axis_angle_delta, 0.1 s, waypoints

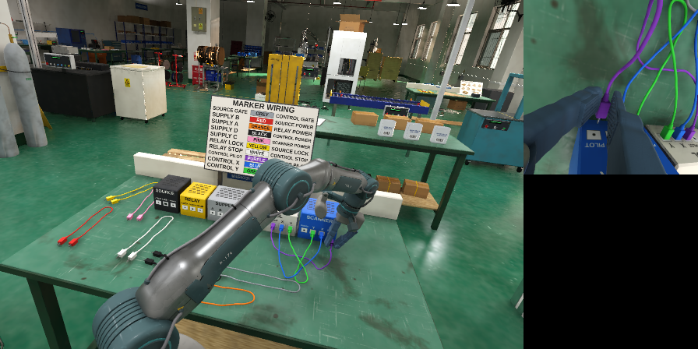R 500 -488 854, 4 24 -97, 21 95 24, 14. Base. Camera -337 -197 1481, 91 -3 -41, 0 -100 8

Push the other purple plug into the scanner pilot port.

position: 1.4 -0.1 -0.6; rotation: -0.51 -0.78 0.36 0.4; gripper: 0.0
base: 0.0 0.0 0.0
